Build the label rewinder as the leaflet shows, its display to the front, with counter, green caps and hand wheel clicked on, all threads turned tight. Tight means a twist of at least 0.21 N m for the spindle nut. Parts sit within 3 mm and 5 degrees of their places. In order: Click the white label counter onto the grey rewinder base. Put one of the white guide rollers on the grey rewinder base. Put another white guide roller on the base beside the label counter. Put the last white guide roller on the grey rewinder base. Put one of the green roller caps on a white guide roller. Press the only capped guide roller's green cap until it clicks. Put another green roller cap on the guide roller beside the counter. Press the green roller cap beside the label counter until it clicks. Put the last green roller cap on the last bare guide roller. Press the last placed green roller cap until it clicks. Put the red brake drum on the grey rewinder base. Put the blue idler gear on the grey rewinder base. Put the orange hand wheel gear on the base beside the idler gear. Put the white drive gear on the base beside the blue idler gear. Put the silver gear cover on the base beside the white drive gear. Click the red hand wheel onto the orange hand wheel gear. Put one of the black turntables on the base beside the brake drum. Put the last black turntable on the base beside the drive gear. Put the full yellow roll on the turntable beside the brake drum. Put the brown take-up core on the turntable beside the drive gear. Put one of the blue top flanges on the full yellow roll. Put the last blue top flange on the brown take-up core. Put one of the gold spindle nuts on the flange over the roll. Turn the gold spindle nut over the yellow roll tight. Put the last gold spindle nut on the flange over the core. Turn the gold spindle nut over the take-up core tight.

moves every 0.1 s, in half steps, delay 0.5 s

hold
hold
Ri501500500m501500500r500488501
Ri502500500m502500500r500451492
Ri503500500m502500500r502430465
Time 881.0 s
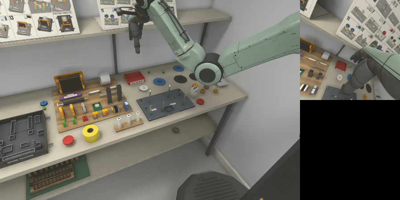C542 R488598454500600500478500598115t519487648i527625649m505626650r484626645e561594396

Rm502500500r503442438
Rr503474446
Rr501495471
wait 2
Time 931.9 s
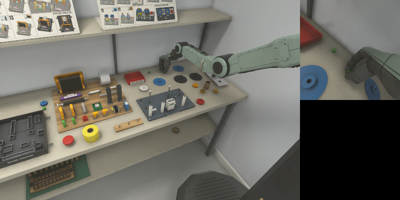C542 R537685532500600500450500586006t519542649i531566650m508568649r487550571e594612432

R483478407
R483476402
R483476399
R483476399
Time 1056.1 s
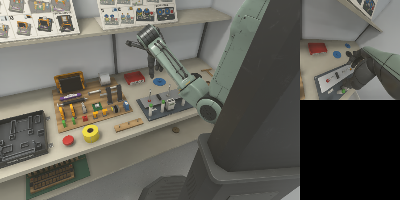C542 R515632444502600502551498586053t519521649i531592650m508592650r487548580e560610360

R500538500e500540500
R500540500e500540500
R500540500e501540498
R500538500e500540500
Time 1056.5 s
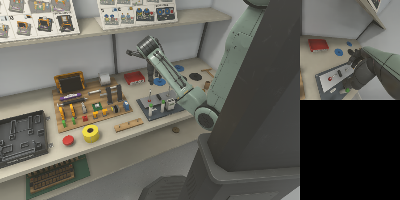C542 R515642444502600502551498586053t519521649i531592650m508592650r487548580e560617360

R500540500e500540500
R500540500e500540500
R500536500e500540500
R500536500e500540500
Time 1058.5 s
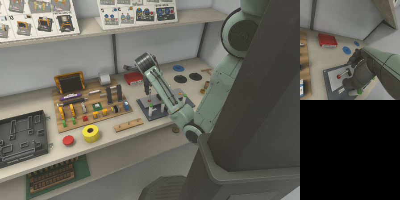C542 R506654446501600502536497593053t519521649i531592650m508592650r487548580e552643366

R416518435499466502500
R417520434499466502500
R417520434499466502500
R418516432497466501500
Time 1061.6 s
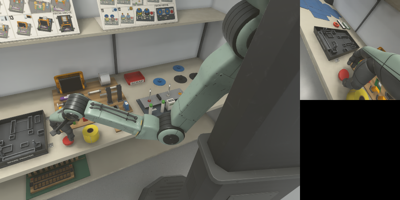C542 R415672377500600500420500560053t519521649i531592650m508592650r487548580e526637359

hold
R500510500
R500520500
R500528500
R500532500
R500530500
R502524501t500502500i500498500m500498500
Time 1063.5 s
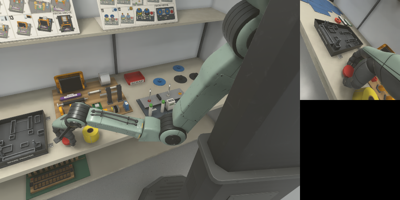C542 R415682377500600500420500560047t519523649i531588650m508590650r487548580e527638359

Rt504537489i498482495m499483495
Ri498480494r500500496
Rt505535489i497478494m499483495r500500497
Ri497478494r500500497
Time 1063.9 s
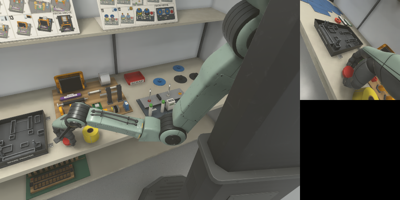C542 R415682377500600500420500560046t519523649i531584650m508591650r487548580e527638359

Rt504530491i498482495m500487496r500501497
Rt503526493i498485496m501490497r500501497
R502486501r500501497
R505462503500502500500r500501497
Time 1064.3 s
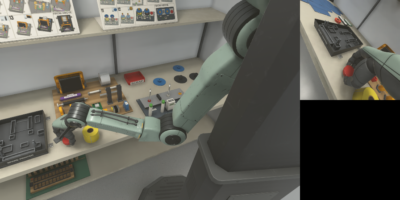C542 R415683377500600500420500560038t519528648i531584650m507586649r487549575e527638359

R519442511500504500500
R542432526500506500500t504528492i498484496r500501498
R565440539500508500500r500502498
R578452548500508500500t504532490i498482495m499487496
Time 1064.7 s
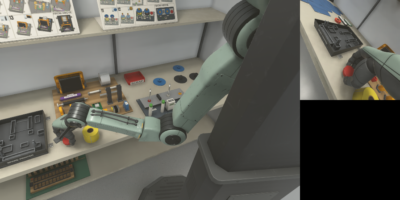C542 R415682377500600500420500560039t519527648i531584650m508586649r487550571e527638359

R588466552499508497500t505535489i497480494m499485495
R591476555499508497500t505537488i497479494
R591482555501508498500
R593484556501510498500m500485495
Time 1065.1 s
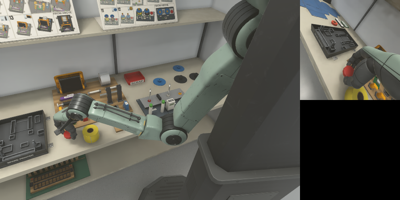C542 R422669381499600500422499562039t519527648i531584650m508586649r487551568e532639360

R593486556501510498500
R592486557499508497500
R592486557499508497500
R594486557501510498500
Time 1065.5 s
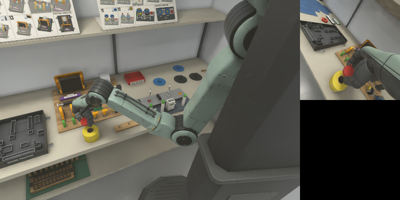C542 R441662393499600500426499567038t519528648i531584650m508586649r487552567e545642361

R593486556501510498500
R593486556501508498500
R592486557501508498500
R590486559501510498500
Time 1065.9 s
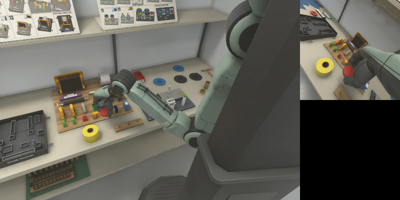C542 R461659405499600500430500572038t519528648i531584650m508586649r487552567e557644360

R592486557501510498500
R590488556501508498500
R586490556501508498500
R583492556499508497500
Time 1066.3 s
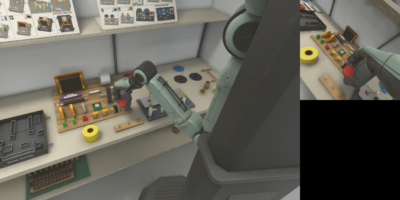C542 R481655417499600500435500576038t519528648i531584650m508586649r487552567e566644355

R583494556499508497500
R584496557501510498500
R586498558501510498500
R588498560501508498500
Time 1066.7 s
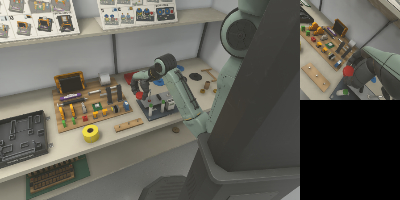C542 R501652429499600500440499580038t519528648i531584650m508586649r487552567e567643351

R589500561501508498500
R589504561501510498500
R588510560499510497500
R586522558499508497500
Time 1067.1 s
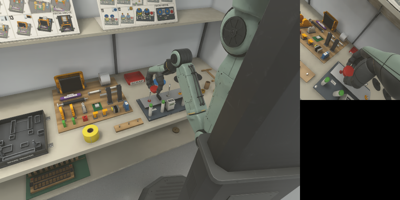C542 R520651441499600500445500584038t519528648i531584650m508586649r487552567e563644354

R581534555501508498500
R563550543501508498500
R543562529502508497500
R523558516502506497500
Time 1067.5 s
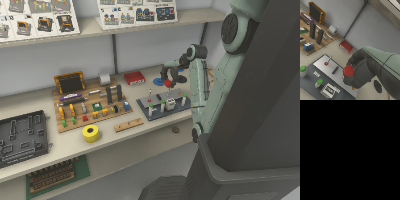C542 R539652455499600500451500587038t519528648i531584650m508586649r487552567e562644362

R507548507501504498500t506537488
R502532501
R498518499t506533490i497480495m500486496
Rt505529491i497482495m500488496
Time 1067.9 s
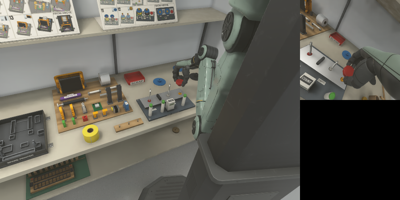C542 R555661465499600499456500590038t519528648i531584650m508586649r487552567e563643365

Rt504526493i497484496m500490497
R500500500
hold
hold
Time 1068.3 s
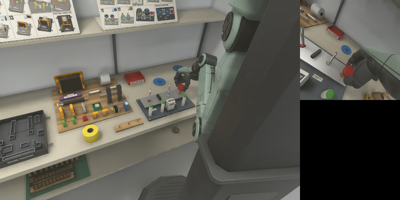C542 R557670467500600500458500591038t520528649i531584650m508586649r487552567e563644362

hold
R498502499
R498506499
R499510497
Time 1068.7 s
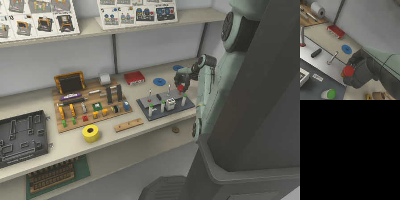C542 R557670467500600500458500591039t520527649i531584650m508586649r487552567e563644362

R501512498
R500512500
R500512500
R500508500
Rt502526493
Rt502530491i498482495m500489496
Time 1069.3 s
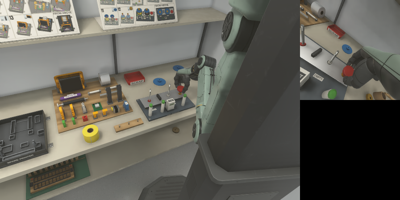C542 R557672466500600500458500591039t521527649i531584650m508586649r487552567e563644361

Rt502526493i498484496m500491497
R500502500t503532490i498481494m499488496
R500510500t504539486i497477493m499484494
R500518500t505543483i497475492m499482493
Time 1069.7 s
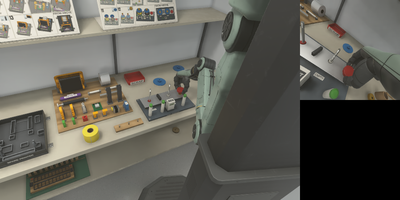C542 R557674466500600500458500591039t521527649i531584650m508586649r487552567e563644360

R500528500t505544483m500482494
R500536500
R502538501t504544484i497477493
R502542501
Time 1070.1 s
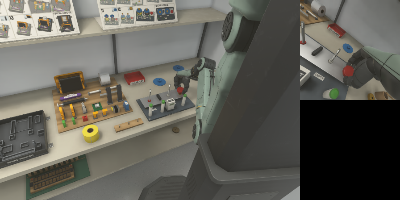C542 R557674466500600500458500591038t520527649i531584650m508585649r487552567e562644360

hold
hold
R500528500
R500516500
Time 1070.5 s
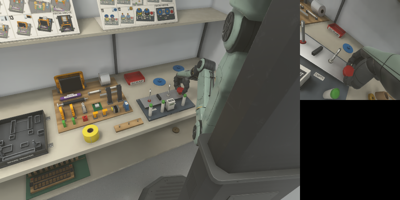C542 R557674466500600501458499591038t520527648i532583650m508585648r487552567e562643360

R502508501
R502498501
R500496500
R500496500
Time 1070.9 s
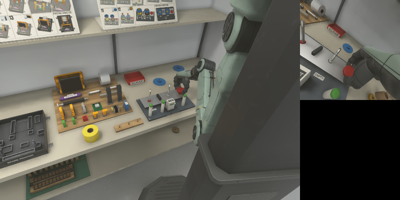C542 R557674466500600501458499591038t520528648i532583650m508585648r487552567e562644360

hold
hold
Rt502523494i498488497m500490497
Rt500499500i500499500m500499500
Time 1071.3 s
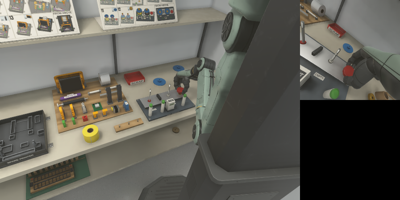C542 R557674466500600500458500591038t520528648i532583650m508585649r487552567e562644360

Ri500501500m500501500
R500496500
Rt500501500i500501500m500501500
Rt500500499i500501500m500501500
Rt500496500i500505500m500505500r500500501
Rt500492500i499507500m500508500r500498505
Rt500494500r500496508
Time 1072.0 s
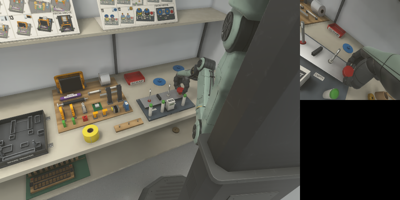C542 R557674466500600500458500591042t520525649i532585650m508587649r487552567e562644360

Rt500498500m500502500r500497508
Ri499500500r500499506
Rt500501500m500498500r500500505
hold
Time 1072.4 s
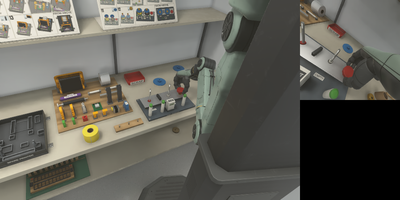C542 R557673466500600500458500591048t520523648i532589650m508590649r487552568e563644360

Rt500501500
hold
R502490504
R502472511
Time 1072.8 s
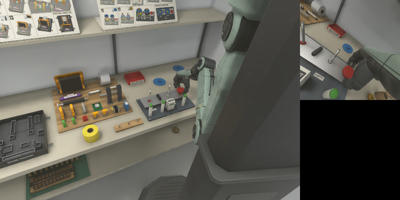C542 R557673466500600500458500591056t520519648i531592650m508594649r487549577e563644360

R505466532t500503500i500496499m500497500
R511474566t500506500i500492499m500494500
R516486591t500509500i500490500m500491500
R520494603t499510500i500497500m500490500
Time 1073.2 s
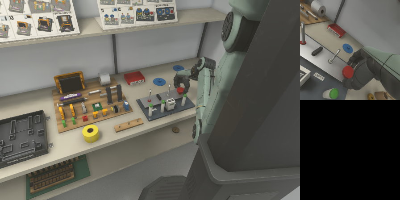C542 R557672467500600500458500591054t520520648i531592650m508593649r487549579e563644361

R520498606t499503500i500497500m500496500
R520502606t500503500i500497500m500497500
R518506602t500502499i500499500
R518508594t502517496i499493499m500492498r500500498
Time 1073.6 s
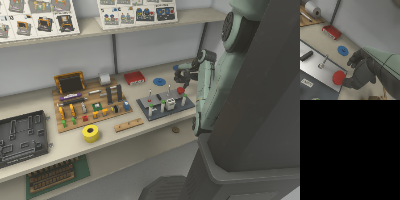C542 R559667479500600500458500591042t520525649i531585649m508587649r487549579e565642376

R514512575t500501500i500499500m500499500r500500501
R508518549t501507499i500496499m500496499r500500499
R505520525t499493502i501502501m500503501r500500501
R502516508
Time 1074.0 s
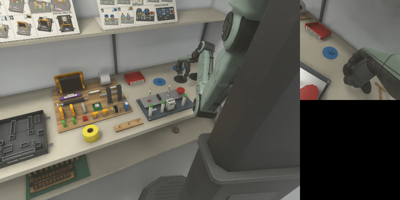C542 R564667502500600499458501591031t519531648i531581650m508581649r487549579e568636397

R500512500m500503501
hold
hold
Rt500499500
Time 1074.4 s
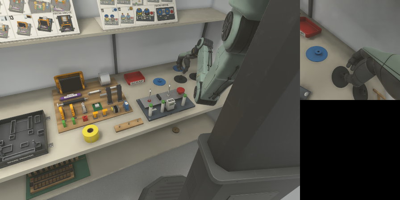C542 R566671514500600499458501591021t520538647i531578649m508577649r487549579e570631406

hold
hold
hold
R500510500
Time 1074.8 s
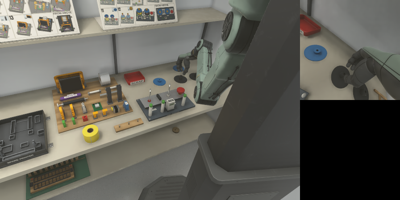C542 R566672514500600500458500591028t519533648i531580650m508580650r487549580e570631406

R498522499500502500500
R498530499
R500532500
R500530500
R500526500t500501500i500498500m500499500
R500518500t500502500
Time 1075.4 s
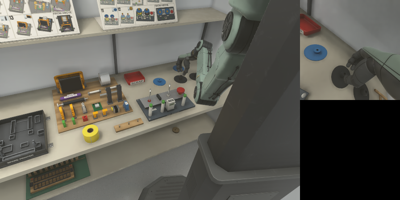C542 R566674514500600500458500591029t519532648i531580650m508580650r487549580e570631406

R500512500t501508499i499495499m500496499r500500498
R500506500t501500500i500499500m500501500r500500501
R500502500t501506499i499497499m500497499r500500499
Rt500498501i500502501m500500501r500500501
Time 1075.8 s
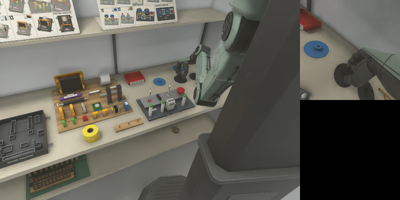C542 R566681514500600500459500591029t519532648i531580650m508580650r487549580e570632404

Rt499501501i500497501m500497501
Rt499497501i500501501m500496501
Ri500500499m500495500
Rm500494499
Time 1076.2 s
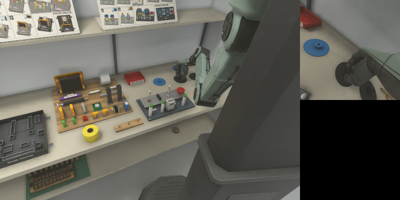C542 R566683514500600500459500591021t520537648i530576650m508578649r487549579e569632404

Rm500494500
Rt501506499i500497500m500499499
Rt501512497i500495499m500498498r500500497
Rt501512497r500500496
Ri500497499m500495498
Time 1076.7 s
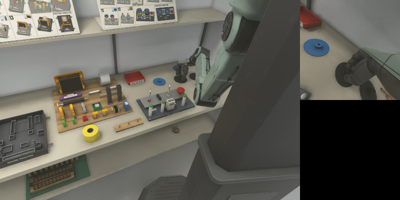C542 R566683514500600500459500591022t519534649i530576650m508573650r487549580e569632404

Rt500510498i499496499m500493498r500500497
Rt500512497i499495499m499492497r500500497
Ri499494499r500500497
Rr500501497
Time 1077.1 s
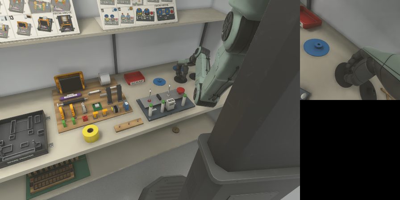C542 R566683514500600500459500591017t520537648i531574649m508573650r487549578e569632404

R500486500r500501497
R498462499
R489438488i499495498m500494497r500501497
R476422472
